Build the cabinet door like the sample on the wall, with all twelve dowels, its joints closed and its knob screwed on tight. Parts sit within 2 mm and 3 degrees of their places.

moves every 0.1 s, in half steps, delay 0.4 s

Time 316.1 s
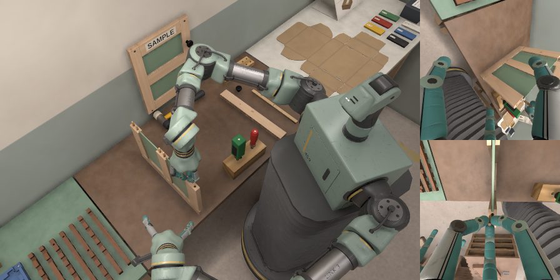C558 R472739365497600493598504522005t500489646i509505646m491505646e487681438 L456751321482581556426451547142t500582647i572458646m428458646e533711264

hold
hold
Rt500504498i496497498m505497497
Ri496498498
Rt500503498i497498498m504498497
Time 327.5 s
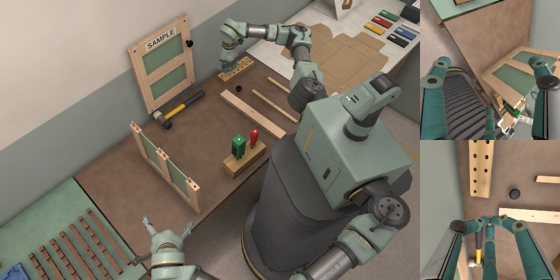C558 R509773519493600506533508406004t500490646i509505646m492505646e584722511 L456751321482581556426451547142t500582647i572458646m428458646e532712264

R493412350498458498500m508495495
R493412350498458498500t500506497i493496496
R493414348498458498500t500505498m507496496
R491416348498458498500
R488424344498458498500i494496497
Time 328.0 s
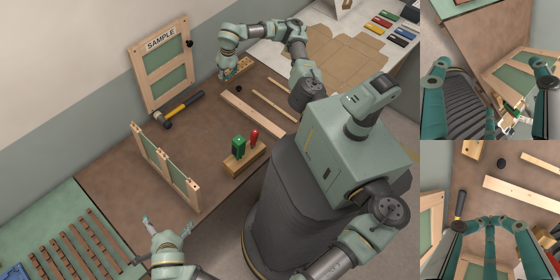C558 R507756489493600504559507419003t500490646i509505646m492505646e574715513 L456751321482581556426451547142t500582647i572458646m428458646e532712264

R486434340500458498500i494497497m506497497
R483446337500458498500t500504498
R481458335500458498500i495497497m505497497e332436425
R476472332498458498500m504497497
R475484332498458500500t500503498i496498498
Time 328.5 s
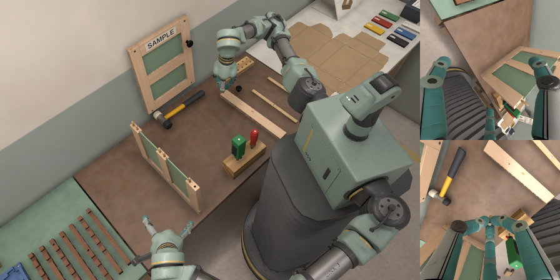C558 R504740459493600501579506440004t500490646i509505646m492505646e549706510 L456751321482581556426451547142t500582647i572458646m428458646e532712264

R474492330498458500500
R472496330496458501500t500504498i495497498
R468496329496458501500t500505497i493496496m507496496
R462496330496458501500t500507497i492495496m508496496
R456496332498458500500
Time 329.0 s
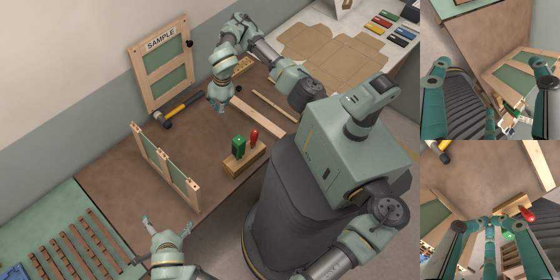C558 R499735426494600500593506465004t500490646i509505646m491505646e516695492 L456751321482581556426451547142t500582647i572458646m428458646e533711264

R449498336498458500500i492495495m509495495
R443498338498458502500t500506497
R439498341498458502500t500505497i493496496m507496496
R439498351498460502500
R443500367496462503500t500504498i494497497m506496497
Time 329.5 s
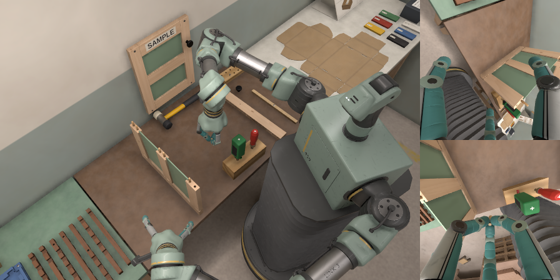C558 R491735393495600497600505493003t500491646i509505646m492505646e494690463 L456751321482581556426451547142t500582647i572458646m428458646e533711264

R456512401496472503500t500505498
R473522439t500506497i493496496m507496496
R488520471498494502500
R497512490
Rt500505498i494496497
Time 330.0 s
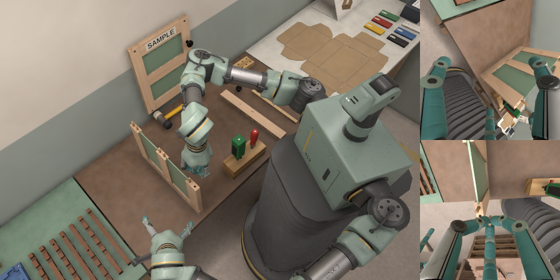C558 R479735364496600495598505519004t500490646i509505646m491505646e485687436 L456751320482581556426451547142t500582647i572458646m428458646e533711264

hold
hold
Ri494497496m506497497
Rt500504498i494497497m505497498
Ri495497497
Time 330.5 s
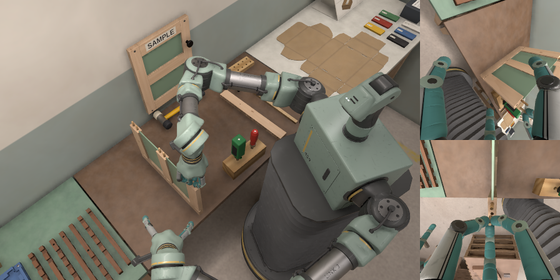C558 R477738360495600494597506522004t500490646i509505646m492505646e485689433 L456751321482581556426451547142t500582647i572458646m428458646e533711264

hold
Rt500503498m505498497
Ri496498498m504498498
hold
Rt500504498m505497497
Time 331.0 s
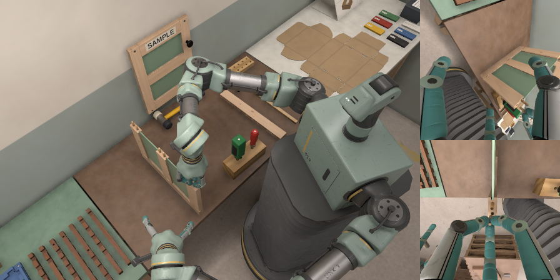C558 R477738360495600494597506522004t500490646i509505646m491505646e485689433 L456751321482581556426451547142t500582647i572458646m428458646e533711264

Rt500505498i494497497m506497497
Ri493496496m507496496
hold
hold
Ri494497497m506497497
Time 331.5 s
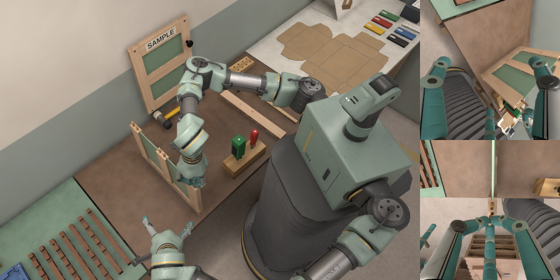C558 R477738360495600494597506522004t500490646i509505646m491505646e485689433 L456751321482581556426451547142t500582647i572458646m428458646e533711264

R502498502
Rt500504498i495497497m505497497
R503498504
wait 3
R504506499504500497500
R506512499505500495500
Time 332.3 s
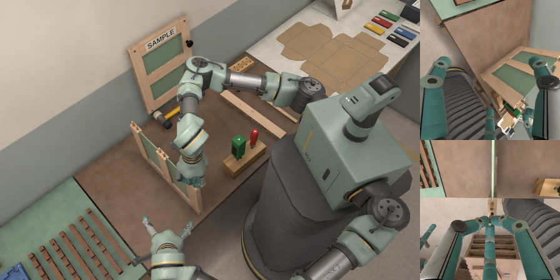C558 R477738360495600494597506522004t500490646i509505646m491505646e485689433 L456751321482581556426451547142t500582647i572458646m428458646e533711264

R506518499
R504520499
R502520502
R502518502
R502512502
Rt500505498i494496497m506496497
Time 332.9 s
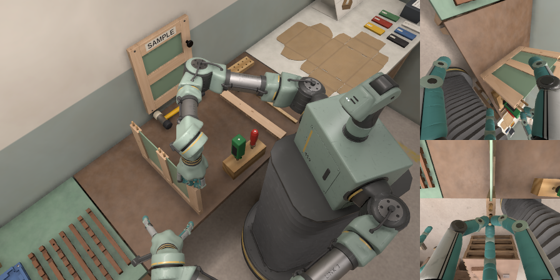C558 R478741360497600496598504522004t500490646i509505646m491505646e484690432 L456751320482581556426451547142t500582647i572458646m428458646e533711264

Rt500505497i493496496m507496496
Rt500506497
hold
Ri492496496m508495496
Rt500507496i491495495m509495495
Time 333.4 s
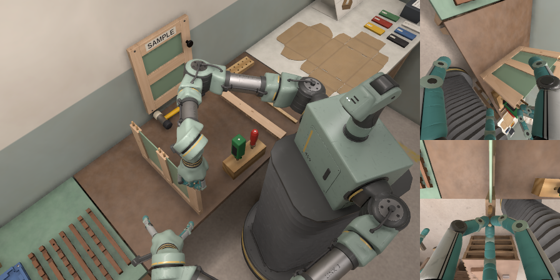C558 R478743360497600496597504522003t500490646i509504645m492505646e484692432 L456751321482581556426451547142t500582647i572458646m428458646e533711264

hold
R502502502
Ri490495495m510494495
Rt500508496i489494494m511494494
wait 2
Rt500505497i493496496m507496496
Rt500501499i498499499m502499499
Rt500499500i501501500m499501500
Rt500498500i502501500m498501500
Rt500497500i503502500m497502500
Rt500497500
Rt500498500
Rt500498500i502501500m498501500
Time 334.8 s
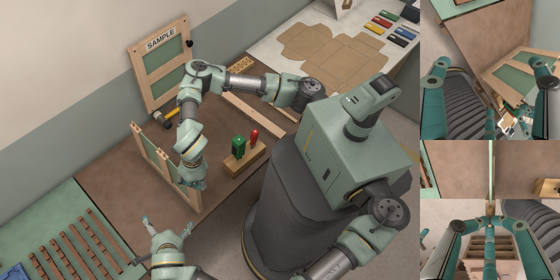C558 R478743360497600496597504522007t500489645i510505645m490506646e484692432 L456751321482581556426451547142t500582647i572458646m428458646e533711264

R502490502t500498501i502501501 L506490503
R502468502t500498501i502501501m498501501 L519472505
R502446500i501501501 L534448511
R504436499 L555420517
R506442499 L568402521
R504460499t500499500 L572394522
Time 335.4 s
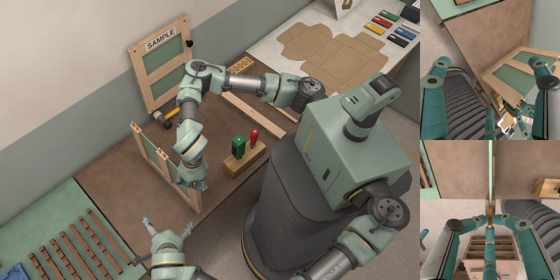C558 R478742361497600496598504522014t500485646i513507646m487507646e484691432 L456750321482581556426451547142t500582647i572458646m428458646e533711263

L567402519
R502490502 L553422517
L538444511
L523468507
hold
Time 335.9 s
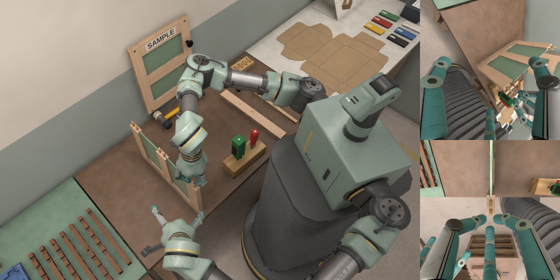C558 R478733360497600496598504522016t500484646i514508646m486508647e485685432 L468732324482581556426451546142t500582647i572458646m428458646e538702257

hold
L504496501
hold
hold
B500500499
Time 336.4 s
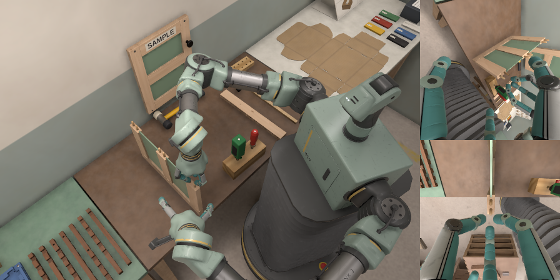C558 R478733360497600496598504522016t500483646i514508646m486508647e485685432 L472726326482581556426451546142t500582647i572458646m428458646e540699256

B500502494
B499504484
R502498500 B498507473
B498509464
B498512455
B497513446
B496515439
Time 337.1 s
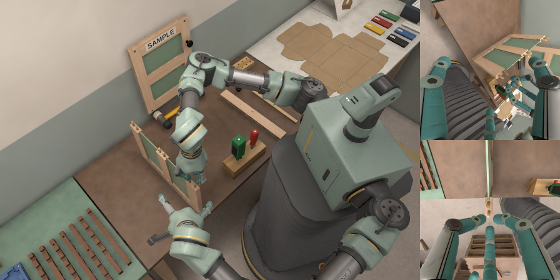C558 R478733364497600496598504518016t500483646i514508646m486508647e489685435 L471726330485581557428451550142t500582647i572458646m428458646e535699257

B497517433
B497519427
B496520422
B496520420
B496520418
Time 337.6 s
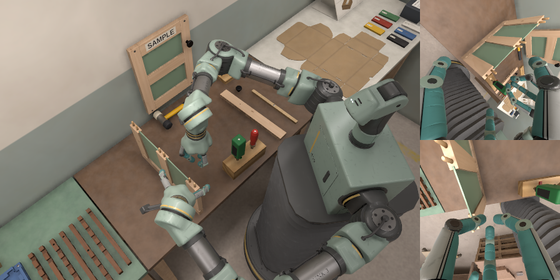C558 R483733385496600497600504494016t500483646i514508646m486508647e507685450 L468725353498581559442451565142t500582647i572458646m428458646e517699266

B496521418
B496521419
B497520422
B497519425
B497518430
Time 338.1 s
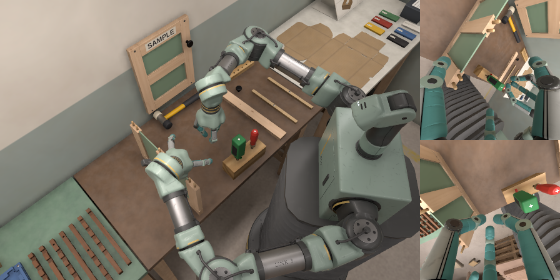C558 R496733409495600498594504465016t500483646i514508646m486508647e538685463 L473726383516581557464451579142t500582647i572458646m428458646e493699285

B497516436
B497514443
B497512450
B497510459
B498508469
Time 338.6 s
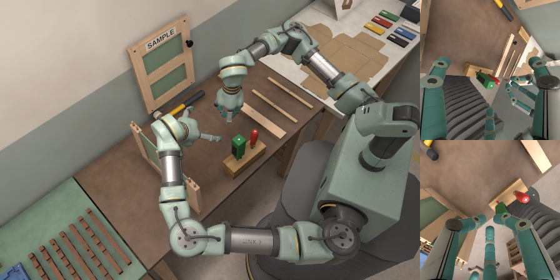C558 R511733424495600500583504444016t500483646i514508646m486508647e569685467 L482726404529581551483451586142t500582647i572458646m428458646e477699308

B499505480
B500503490
hold
hold
hold
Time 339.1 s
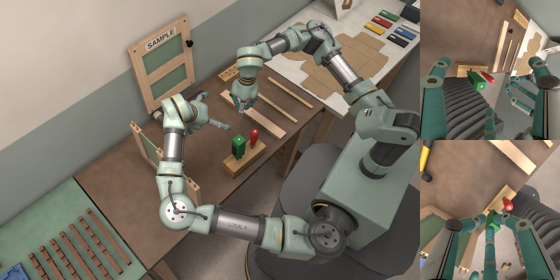C558 R522733431495600500574504433016t500483646i514508646m486508647e585685466 L490725416536581547496451587142t500582647i572458646m428458646e472699321

hold
hold
hold
hold
hold
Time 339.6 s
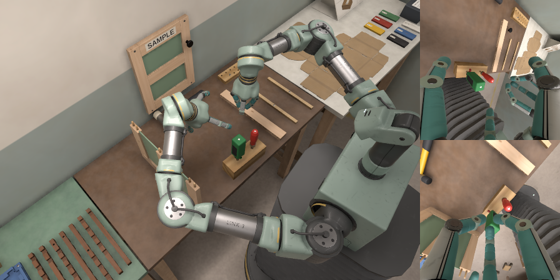C558 R522733432495600500574504433016t500483646i514508646m486508647e585685466 L490726416536581547496451587142t500582647i572458646m428458646e472699321

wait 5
R511520519500484500500t500495500i505503500m495503500 Lt500495500i495503500m505503500
R518546540502466500500t500486500i512507500m488507500 Lt500488500i489507500m511507500
R530580569502442498500t500479500i519511500m481511500 Lt500488500m510506500
R538602588504424497500t500475500i523514500m477513500 Lt500490500i490506500m509506500
R544618601504412497500t500482500 Lt500494500i490506500m510505500
R547624606504406497500 Lt500495500i490506500m510506500
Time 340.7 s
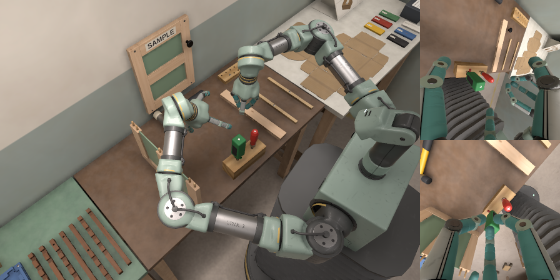C558 R523735434495600500578504438025t500478646i518510646m482510647e587686467 L490726416536581547496451587137t500577647i566462647m434462647e472699321

R548628610502404498500 Lt500495500i490506500m510505500
R548628610502402498500 Lt500494500i490506500m510506500
R548628610502402498500i501500500 Lt500493500i490506500m510506500
R547628608502402498500 Lt500492500i490506500m510506500
R545622605502406498500 Lt500491500i490506500m510506500
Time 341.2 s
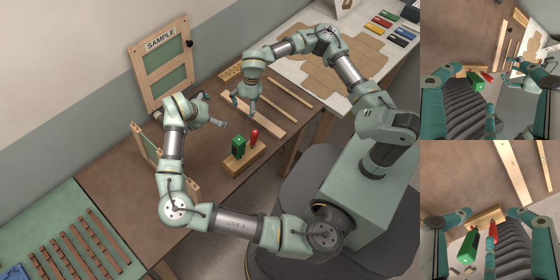C558 R530758453497600500599503490076t500454646i540523646m460523647e599697474 L491726416536581547496451587105t500564647i551471647m449470647e472699321

R542612597502414498500 Lt500491500i489506500m510506500
R533590578502430500500 Lt500491500i489506500m511506500
R526566557502448500500 Lt500491500i490506500m511506500
R515538532 Lt500488500i495503500m505503500
Lt500488500i496502500m505503500
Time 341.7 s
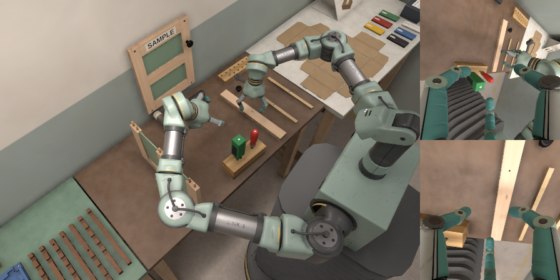C558 R538781473499600499588501547077t500453646i540523646m460523647e608707477 L491726416536581547496451587078t500553647i538478647m462478647e472699321

R505504503502494500500 Lt500487500
Lt500497499i494503499m506504499
R502496498 Lt500491497i486508495m514508495
Lt500497500i500499500m499500500
Li504498501m496498501
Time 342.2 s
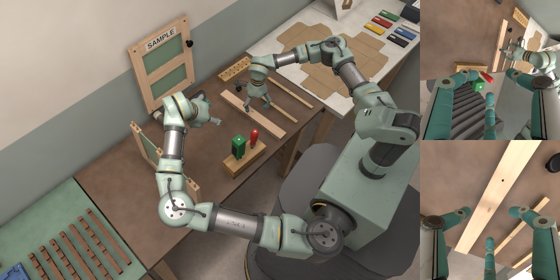C558 R542792482500600500572500570077t500453646i540523646m460523647e609711478 L491726416536581547496451587051t500537647i527484647m473484647e472699321

hold
hold
hold
hold
hold
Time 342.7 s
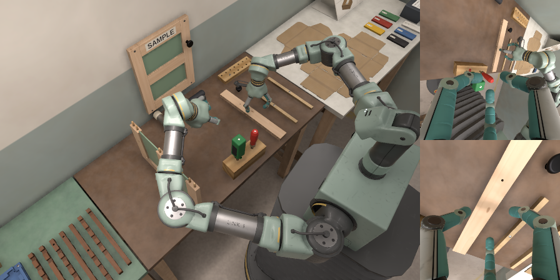C558 R542792483500600500571500570077t500453646i540523646m460523647e609711478 L491726416536581547496451587041t500530647i524486646m476486646e472699321

R499496496
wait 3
R501520496
R499542496
R499558496498500500500
R498560498
R499554496
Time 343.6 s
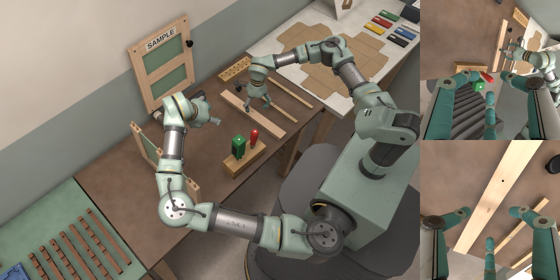C558 R542792482500600500571500570077t500453646i540523646m460523647e609711477 L491726416536581547496451587044t500530647i526485647m474485647e472699321

R501544496t500504500i496498500m504498500
R502528498t500512500i490494500m510494500
Rt500512500i490494500m510494500
Rt500512500i490494500m510494500
Rt500503499i496497499m505497499
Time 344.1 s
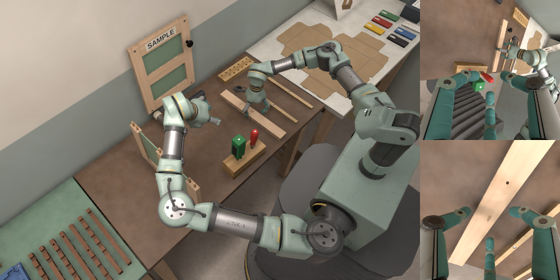C558 R542804482500600499571500570076t500454646i540523646m460523647e607718476 L491726416536581547496451587044t500530647i526485647m474485647e472699321

Rt500512496i486490495m515490494
Rt500521492i476484489m524484488
Rt500524491i476483488m523483488
R501492496t500529489i480481489m519481490 L506496497502500502500
R501466496t500530489i490481493m510481494 L532492498510498511500
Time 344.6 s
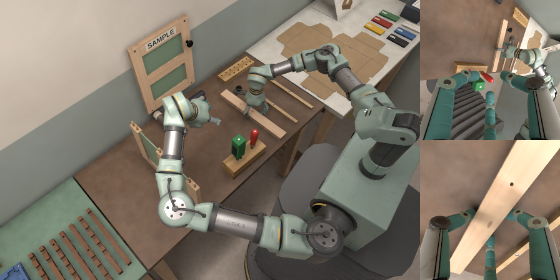C558 R542806482500600499571500570058t500462647i531519647m469519647e607719476 L491725416536581547496451587044t500530647i526485647m474485647e472699321

R499438496t500527491i487485492m514484492 L564486495519498522500
R500414498500504502500t500526491i489486493m512485492 L600480496529496534500
R502402498498512500500t500524492i490486494m510486493 L622476493534496542500
R504398499490532501500t500523493i494486495m506487495 L616474494534496540500
R502394500482552501500t500521494i495488496m504488496 L592478495526498531500
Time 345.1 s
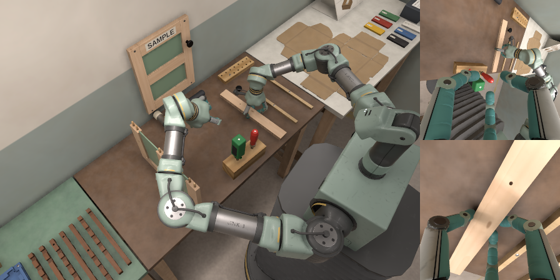C558 R542803482500600499571500570040t500462646i516517642m484517643e607717477 L494725417532580550498448585044t500530647i526485647m474485647e471699320

R502376502475570497500t500520494i497489497m503489497 L558486496517500518500
R500354502471584494500t500519495i498490498m502490498
R498332500468590490500m501490498
R500324500466594489500t500518495i499490498
R501320496465594483500m501490498
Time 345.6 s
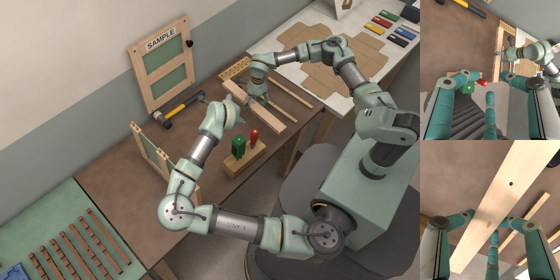C558 R542784482499600492586505552039t500462646i514517642m486517642e611708478 L513721417512575566510433574044t500530647i526485647m474485647e472696320

R501324492465594479500t500517495i500491498m500491498
R491334477462596473500t500517496i500491499m500491499
R480350456459600467500t500516496m499491499
R463380424458600461500
R451410394455598456500
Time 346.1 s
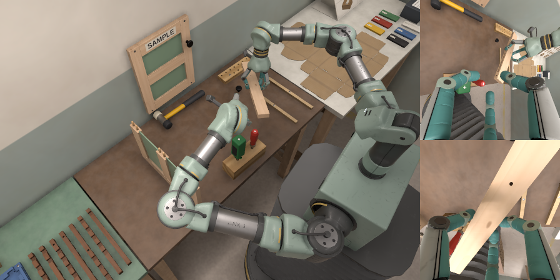C558 R542750482496596471599501489039t500462647i515517643m486517643e612695477 L514721417511574566511433573044t500530647i526485647m474485647e472695320

R439444369457592451500i501492499
R435470354459588449500t500515496m498492499
R430488346458582447500i502492499
R430494344458578445500
R433496350460572445500
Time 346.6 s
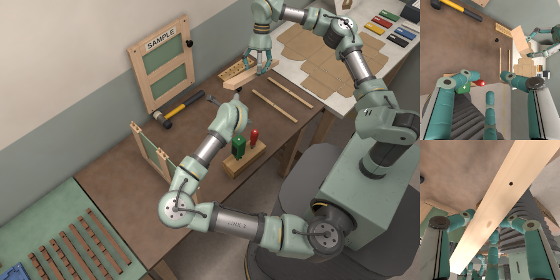C558 R536729470492587451573472438040t500462647i515517643m486517643e606689475 L514721417511574566511433573044t500530647i526485647m474485647e472695320

R438496359462564447500
R450498386470550456500t500517496i500491499m500491499
R464498416477536467500
R479498450487522480500
R492496475493512491500
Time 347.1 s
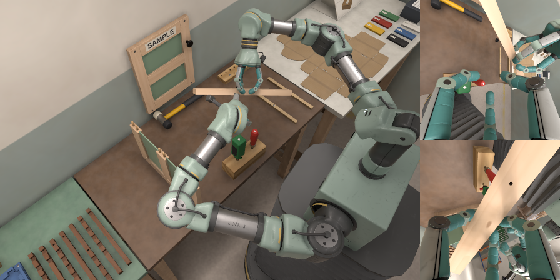C558 R522726440490574433517435426040t500462647i515517643m486517643e596697473 L514721417511574566511433573044t500530647i526485647m474485647e472695320

Rt500516495i501492499m499492499
Rt500515496i502493500m498493500
Rm497493500
Ri503493500
Rt500514496
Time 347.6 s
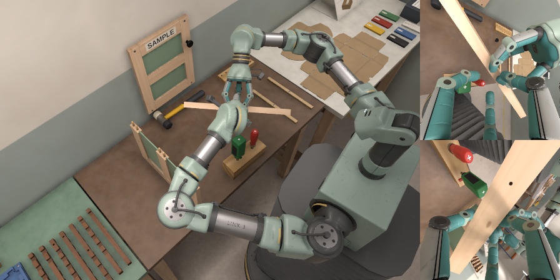C558 R516726427489567427490426434040t500462647i515517643m486517643e592701472 L514721416511574566511433573044t500530647i526485647m474485647e472695320

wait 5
R504498497t500516496i501493499m499493499
hold
hold
hold
R502496498 L506510511498496502500
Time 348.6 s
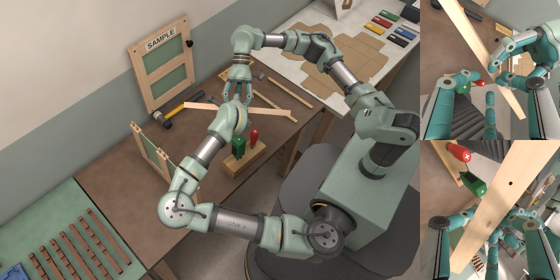C558 R516726427488567426489426434040t500461647i516517643m485517643e592701472 L514721416511574566511433573044t500530647i526485647m474485647e472695320

L508522525497494505500
L509532535
L509534535
L508534531
L506528525t500495500i496502500m504502500
L504518516500500500500t500487500i490506500m511506500
L503508506i490506500
